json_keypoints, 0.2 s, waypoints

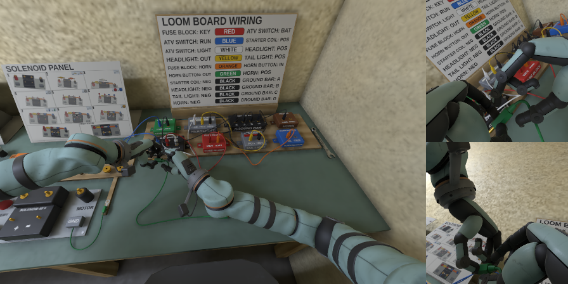R 430 114 131, 45 76 -47, 61 12 79, 12, tips 13 22 105, 12 57 105, 5 36 62. L 441 132 113, 0 -31 -95, -92 37 -12, 1, tips 15 -29 90, 15 -48 91, 6 -38 52. Base. Head -5 43. Camera 120 -6 546, 66 -6 -74, -9 -100 1
{"right": {"points": [375.2, 22.6, 186.7, 420.0, 111.7, 118.1, 439.3, 115.6, 143.1], "thumb": [12.7, 22.3, 104.6], "index": [12.5, 57.1, 105.4], "middle": [5.3, 36.4, 61.9]}, "left": {"points": [441.6, 169.7, 227.1, 431.5, 136.4, 111.8, 451.1, 128.4, 114.4], "thumb": [14.7, -28.9, 90.5], "index": [15.4, -48.0, 90.9], "middle": [5.6, -37.6, 52.2]}, "base": [0.0, 0.0, 0.000], "head": [-0.086, 0.751]}

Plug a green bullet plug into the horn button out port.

{"right": {"points": [375.3, 22.6, 186.6, 420.6, 111.8, 118.7, 438.8, 115.5, 142.4], "thumb": [12.7, 24.3, 104.5], "index": [12.5, 55.1, 105.4], "middle": [5.6, 36.7, 61.6]}, "left": {"points": [441.4, 169.7, 227.3, 431.9, 136.1, 112.1, 450.3, 128.7, 114.5], "thumb": [16.6, -37.9, 85.5], "index": [16.7, -40.0, 86.3], "middle": [5.6, -37.5, 52.2]}, "base": [0.0, 0.2, 0.000]}
